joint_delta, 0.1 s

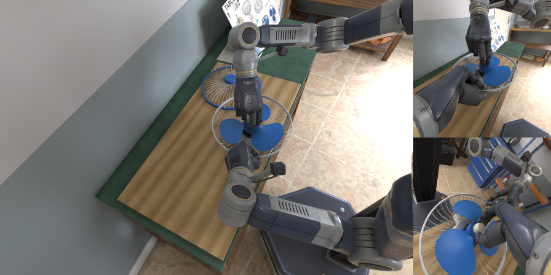R joints 22 51 -64 80 82 -95 -74, 413 -17 171, 0 0 -100, -55 83 0, 25, tips 14 27 124, 23 66 125, 6 67 125, -9 40 61, -21 39 55. L joints 5 -2 11 106 59 -97 -34, 351 91 147, -27 -54 -80, -76 62 -17, 0, tips 15 -38 124, 17 -52 126, 6 -44 64, -10 -43 57, -21 -42 52. Torso joints 671. Base. Camera 270 417 757, 34 -44 -83, -87 -48 -10

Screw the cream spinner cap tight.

R579419497621381582727485t502513496i499494499m500494498r500500498l500500499 L500500500500500500500501t501493498i502509497m500500500r500500500l500500500
